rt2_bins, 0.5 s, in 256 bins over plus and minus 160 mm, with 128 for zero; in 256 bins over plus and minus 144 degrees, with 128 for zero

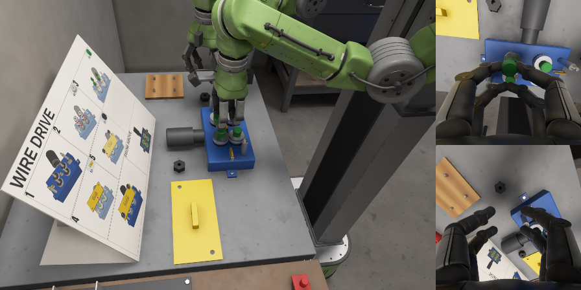R 409 -70 135, -1 1 -100, -83 56 1, 38, tips 19 -27 146, 18 27 146, -18 28 147, -18 -27 147. L 380 112 126, 1 1 -100, 8 -100 -1, 13, tips 18 16 146, 18 -14 145, -18 -5 142, -18 4 142. Base. Camera 498 650 635, -13 -66 -74, -99 13 6

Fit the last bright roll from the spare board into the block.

0 160 76 132 128 128 174 177 128 128 128 128 128 128 128 128 128 128 128 128 90 70 117 128 128 128 255 128 128 128 128 128 128 128 128 128 128 128 128 128 128 128
